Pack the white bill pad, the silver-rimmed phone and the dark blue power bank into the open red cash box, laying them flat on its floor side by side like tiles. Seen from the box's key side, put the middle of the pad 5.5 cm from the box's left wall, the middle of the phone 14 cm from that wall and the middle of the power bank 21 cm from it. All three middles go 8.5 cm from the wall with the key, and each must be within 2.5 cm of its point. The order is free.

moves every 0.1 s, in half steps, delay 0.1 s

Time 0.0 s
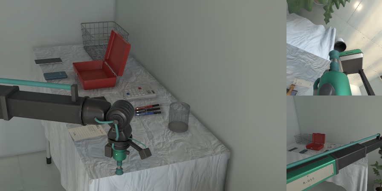C526 R490683497500600500460500408040e466636503

hold
R496496512500496500500
R490492528500490500500
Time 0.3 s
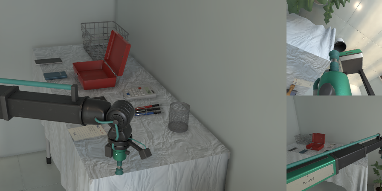C526 R490683497500600500460500408040e466636503

R482490552500484500500
R475494572500480500500
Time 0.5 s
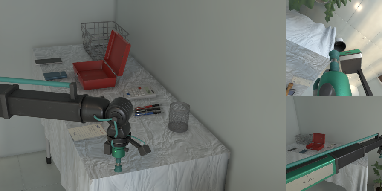C526 R489682501500600500464500407040e465636505

R469498592500478500500
R467500600500478500500
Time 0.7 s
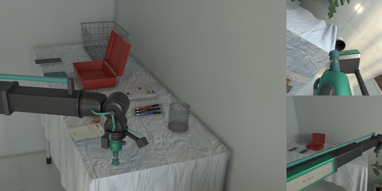C526 R486682509500600500472500404040e462635511

R465500606500476500500
R463500608500476500500
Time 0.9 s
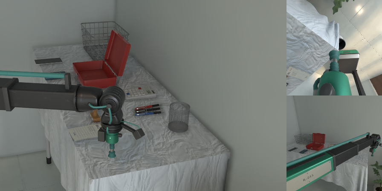C526 R482682520500600500479500402040e459635521

R463500608500476500500
R465500606502476500500
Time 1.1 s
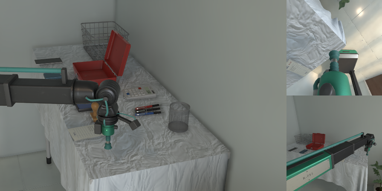C526 R478682531500600499488499401040e455635531

R465500608502476500500
R465500608500476500500
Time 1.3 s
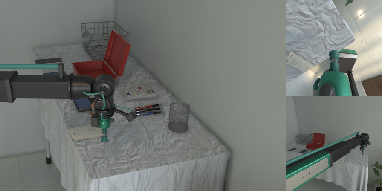C526 R475682542500600500497500400040e451635540

R463500608500476500500
R463500608500476500500
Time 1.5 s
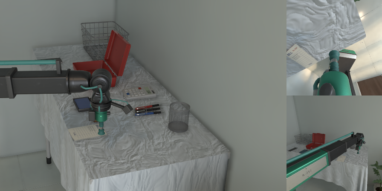C526 R471682553500600500505500400040e447635550

R463500608500476502500
R465500608500478502500
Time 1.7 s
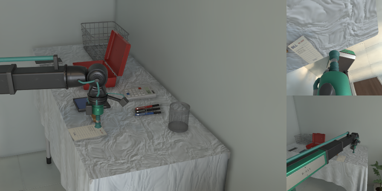C526 R467682564500600499514499401040e443635560

R465504608502476500500
R465510606502476500500
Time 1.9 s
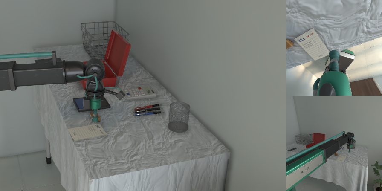C526 R463682575500600499522499402040e440635570

R467524594502476500500
R475540574500480500500
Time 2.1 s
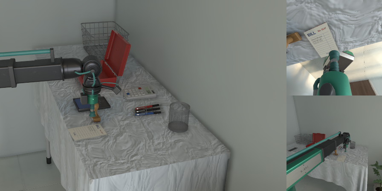C526 R460683586500600500531500405040e436636579

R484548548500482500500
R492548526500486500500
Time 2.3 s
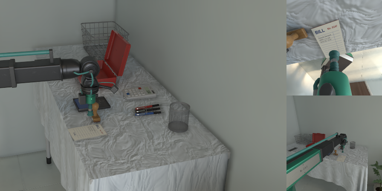C526 R457688593500600500537500407040e433639586

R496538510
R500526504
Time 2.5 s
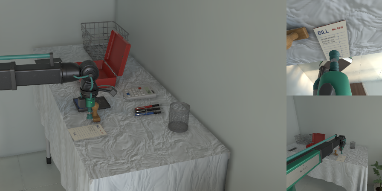C526 R457693595500600500542500409040e432644589

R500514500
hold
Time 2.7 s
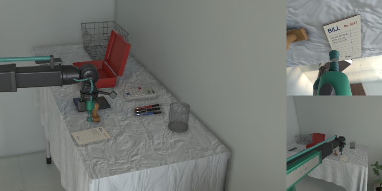C526 R457695595500600500542500409040e432646589

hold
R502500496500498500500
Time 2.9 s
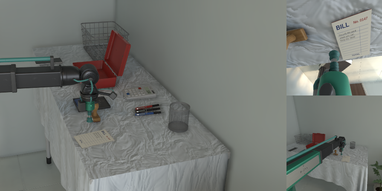C526 R456695595500600500542500409040e432647589

R508508480500496500500
R516516462500494500500
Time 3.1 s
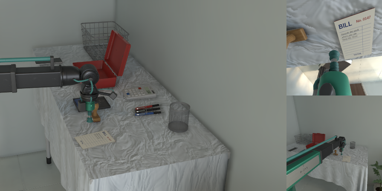C526 R457696595500600500542500409040e432647589

R522522448500492500500
R524522446500492500500
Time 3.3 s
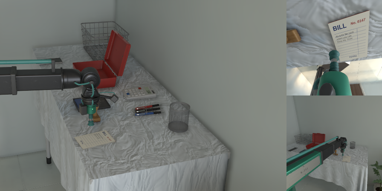C526 R459698590500600500545500410040e434648586

R518516458500494500500
R510510472500494500500
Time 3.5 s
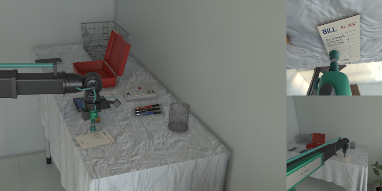C526 R461700585500600500547500412040e436650581

R504506486
R502502496
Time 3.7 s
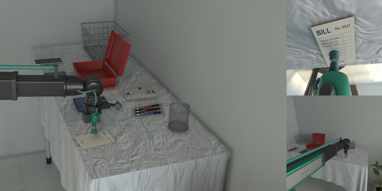C526 R462701582500600500549500413040e438651578

hold
hold
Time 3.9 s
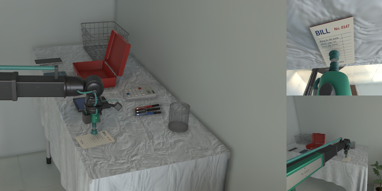C526 R462701582500600500549500413040e438652578

R504512494500502500460
R506524490
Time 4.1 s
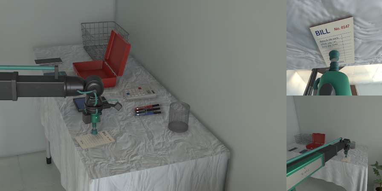C526 R462701582500600500549500413040e438652578

R506528492
R502522496
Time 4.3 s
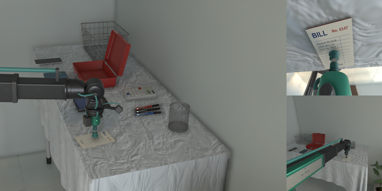C526 R463704581500600500548500412040e438654577

R500514498
R500508498
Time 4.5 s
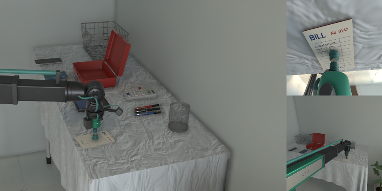C526 R463706581500600500548500412000e439656576

R500504500
hold
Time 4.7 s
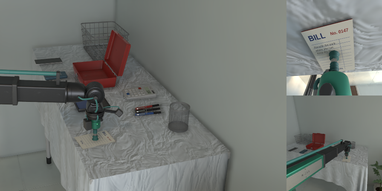C526 R463707580500600500548500412000e439657576

hold
R500488500
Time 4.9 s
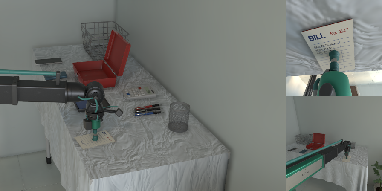C526 R463707580500600500548500412000e439657576

R500470500
R500444500
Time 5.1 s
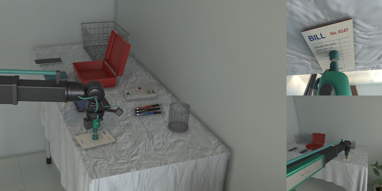C526 R463705581500600500548500412000e439656576

R500424502
R498404512
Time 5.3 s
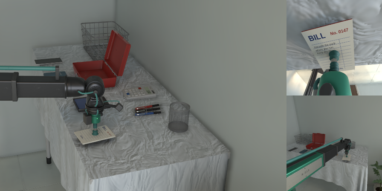C526 R463699581500600500548500412000e439652576

R496400528500502500500
R492418560500504500500
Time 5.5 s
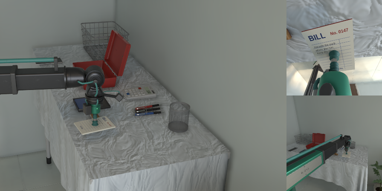C526 R463688582500600500548500412000e439643577

R489450590
R487476612500502500500
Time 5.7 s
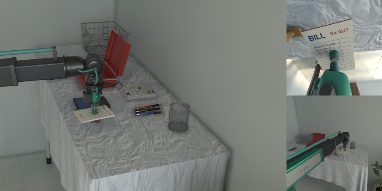C526 R462681589500600500547500412000e438635582

R487492616500502500500
R485498618502504500500
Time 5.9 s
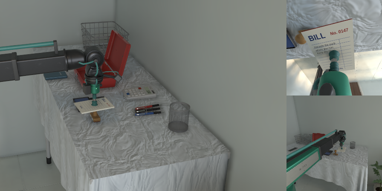C526 R461679601500600499546500411000e437633592

R485500616
R485500618500502500500
